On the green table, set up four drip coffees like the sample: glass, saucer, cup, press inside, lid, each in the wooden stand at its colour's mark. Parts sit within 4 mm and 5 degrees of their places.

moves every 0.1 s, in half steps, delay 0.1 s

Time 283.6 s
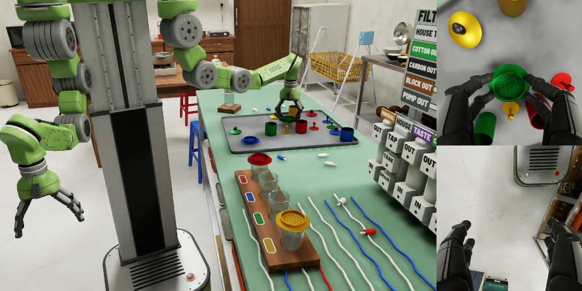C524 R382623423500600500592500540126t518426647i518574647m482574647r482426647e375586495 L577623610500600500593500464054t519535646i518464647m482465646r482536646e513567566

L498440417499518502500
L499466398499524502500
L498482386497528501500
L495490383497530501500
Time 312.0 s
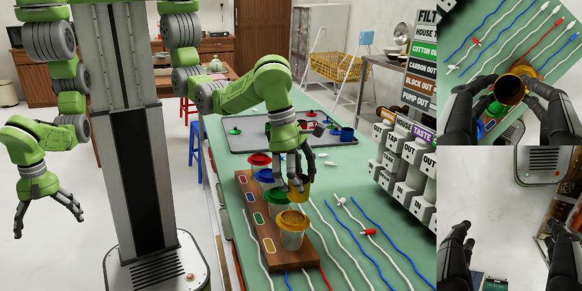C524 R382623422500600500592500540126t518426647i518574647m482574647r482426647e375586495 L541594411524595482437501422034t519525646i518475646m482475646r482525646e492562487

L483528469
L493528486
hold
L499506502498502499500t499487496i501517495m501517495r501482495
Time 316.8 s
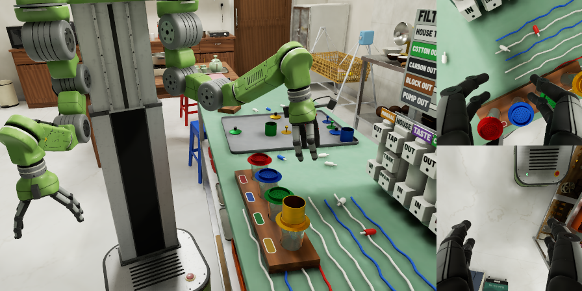C524 R382623422500600500592500540126t518426647i518574647m482574647r482426647e375586495 L560594460521597492467499405069t519543646i518457646m482457647r482542647e494566510

L519516616502472505500
L514518616502472505500
L512518616502472505500
L510516617504470506500
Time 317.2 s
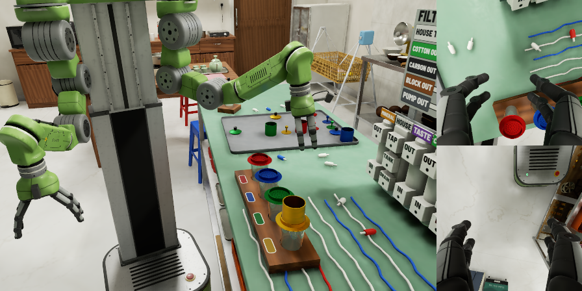C524 R382623423500600500592500540126t518426647i518574647m482574647r482426647e375586495 L564596480519598496484499401069t519543646i518457646m482457647r482542647e492568520

L505516617502470505500
L503516616501470507500
L499518617501468507500
L496516618502468505500
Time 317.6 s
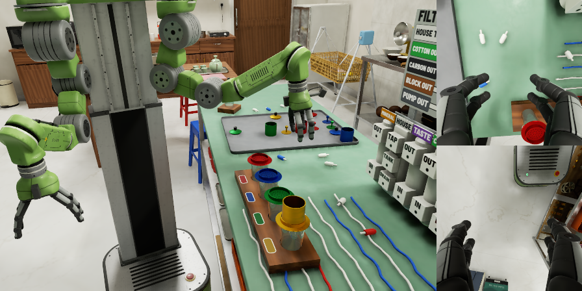C524 R382623423500600500592500540126t518426647i518574647m482574647r482426647e375586495 L566600507514599500507499400069t519543646i518457646m482457647r482542647e489569527

L493516616500468504500
L488516616500466506500
L486518616500466506500
L485518615500466506500
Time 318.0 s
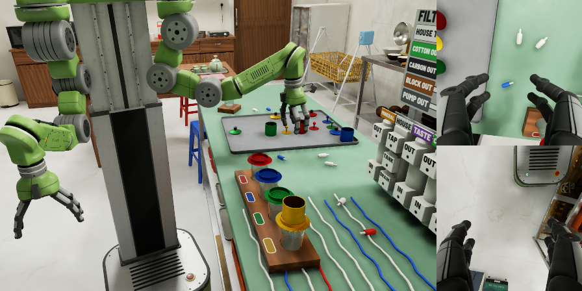C524 R382623423500600500592500540126t518426647i518574647m482574647r482426647e375586495 L565604531510599502531499405069t519543646i518457646m482457647r482542647e487570533

L480518615500466506500
L476516614500466504500
L475518613500466504500
L473518612498466506500
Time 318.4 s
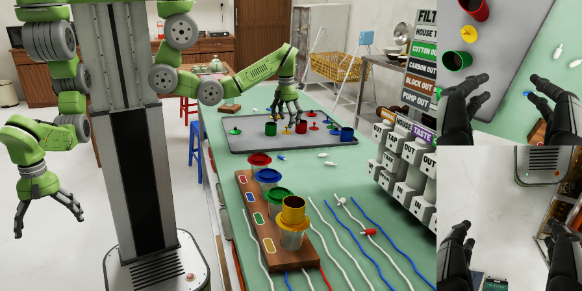C524 R382623423500600500592500540126t518426647i518574647m482574647r482426647e375586495 L561607555505600502553499415069t519543646i518457646m482457647r482542647e487570539

L470518609498468506500
L469518600498470504500
L470518587498474504500
L478516562499482502500
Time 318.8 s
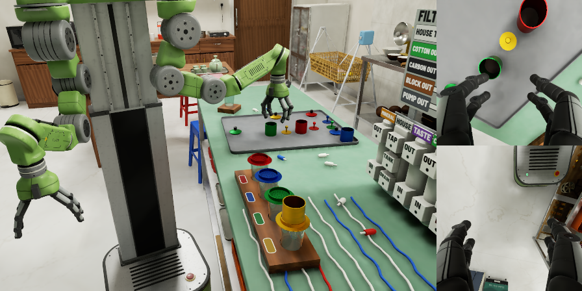C524 R382623423500600500592500540126t518426647i518574647m482574647r482426647e375586495 L555612577501600500571499430069t519543646i518457646m482457647r482542647e488571545

L486512538499488502500
L493506517
L496500505
L497498501
